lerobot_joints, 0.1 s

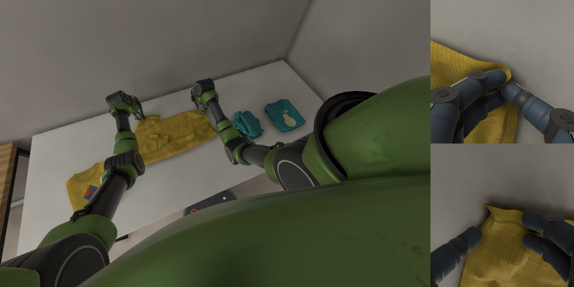R joints -3 24 83 11 -68 164, 674 -166 31, 0 0 -100, -95 -32 0, 37, tips 0 -28 146, 12 27 147, -12 27 147. L joints -1 40 54 12 -56 161, 764 189 19, 0 0 -100, 96 -28 0, 0, tips 0 7 146, 12 -5 147, -12 -3 148. Torso joints 560. Base. Camera 91 -24 764, 39 -17 -90, -39 -92 0
{"right_j1.pos": -3.4, "right_j2.pos": 23.8, "right_j3.pos": 82.8, "right_j4.pos": 10.5, "right_j5.pos": -67.9, "right_j6.pos": 164.3, "right_grip.pos": 30, "right_thumb_x.pos": 0.0, "right_thumb_y.pos": -27.6, "right_thumb_z.pos": 145.5, "right_index_x.pos": 11.5, "right_index_y.pos": 26.5, "right_index_z.pos": 146.9, "right_middle_x.pos": -11.5, "right_middle_y.pos": 26.9, "right_middle_z.pos": 146.9, "left_j1.pos": -1.1, "left_j2.pos": 39.9, "left_j3.pos": 54.1, "left_j4.pos": 11.7, "left_j5.pos": -55.5, "left_j6.pos": 161.3, "left_grip.pos": 0, "left_thumb_x.pos": 0.0, "left_thumb_y.pos": 7.4, "left_thumb_z.pos": 146.2, "left_index_x.pos": 11.5, "left_index_y.pos": -5.0, "left_index_z.pos": 147.3, "left_middle_x.pos": -11.5, "left_middle_y.pos": -3.1, "left_middle_z.pos": 147.7, "t1.pos": 560.3, "forward.pos": 0.0, "left.pos": 0.0, "turn_left.pos": 0.0}

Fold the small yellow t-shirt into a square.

{"right_j1.pos": -3.5, "right_j2.pos": 24.2, "right_j3.pos": 83.2, "right_j4.pos": 10.4, "right_j5.pos": -68.7, "right_j6.pos": 164.6, "right_grip.pos": 30, "right_thumb_x.pos": 0.0, "right_thumb_y.pos": -27.9, "right_thumb_z.pos": 145.5, "right_index_x.pos": 11.5, "right_index_y.pos": 27.1, "right_index_z.pos": 146.9, "right_middle_x.pos": -11.5, "right_middle_y.pos": 27.2, "right_middle_z.pos": 146.9, "left_j1.pos": -1.1, "left_j2.pos": 39.9, "left_j3.pos": 53.9, "left_j4.pos": 11.7, "left_j5.pos": -55.4, "left_j6.pos": 161.3, "left_grip.pos": 0, "left_thumb_x.pos": 0.0, "left_thumb_y.pos": -20.6, "left_thumb_z.pos": 129.2, "left_index_x.pos": 11.5, "left_index_y.pos": 16.8, "left_index_z.pos": 135.7, "left_middle_x.pos": -11.5, "left_middle_y.pos": 19.7, "left_middle_z.pos": 134.7, "t1.pos": 560.3, "forward.pos": 0.1, "left.pos": 0.0, "turn_left.pos": 0.0}
